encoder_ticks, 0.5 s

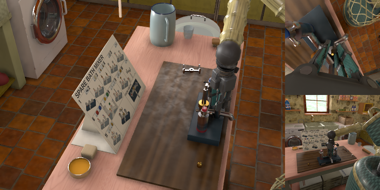R joints 123 38 70 122 -67 -78 -134, 577 -60 976, 0 0 -100, -52 85 0, 23. Torso joints 516. Base. Camera 796 1008 1925, 6 -75 -65, -100 -7 0
3452,2478,2845,3434,1286,1159,520,23,516,0,0,2048

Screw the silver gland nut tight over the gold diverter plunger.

3530,2450,2754,3435,1328,1225,1183,0,516,0,0,2048
